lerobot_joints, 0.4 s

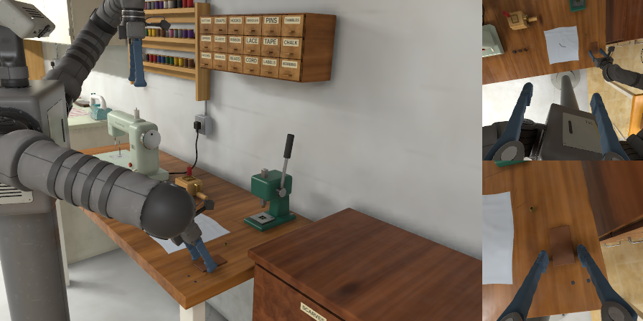R joints 78 33 -111 120 -162 74 -124, 469 -55 804, 41 20 -89, 45 -89 0, 63. L joints 148 41 -98 114 -82 125 -142, 304 154 1302, 0 0 -100, 14 -99 0, 124. Camera 328 -1074 1443, 22 93 -31, 97 -23 3
{"right_j1.pos": 78.5, "right_j2.pos": 33.5, "right_j3.pos": -111.0, "right_j4.pos": 120.4, "right_j5.pos": -161.6, "right_j6.pos": 74.5, "right_j7.pos": -124.3, "right_grip.pos": 51, "left_j1.pos": 148.3, "left_j2.pos": 41.3, "left_j3.pos": -97.9, "left_j4.pos": 113.8, "left_j5.pos": -81.6, "left_j6.pos": 125.3, "left_j7.pos": -141.5, "left_grip.pos": 100}

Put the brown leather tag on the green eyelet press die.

{"right_j1.pos": 77.8, "right_j2.pos": 33.4, "right_j3.pos": -111.3, "right_j4.pos": 119.9, "right_j5.pos": -162.3, "right_j6.pos": 74.0, "right_j7.pos": -124.0, "right_grip.pos": 51, "left_j1.pos": 148.3, "left_j2.pos": 41.3, "left_j3.pos": -97.9, "left_j4.pos": 113.8, "left_j5.pos": -81.6, "left_j6.pos": 125.3, "left_j7.pos": -141.5, "left_grip.pos": 100}
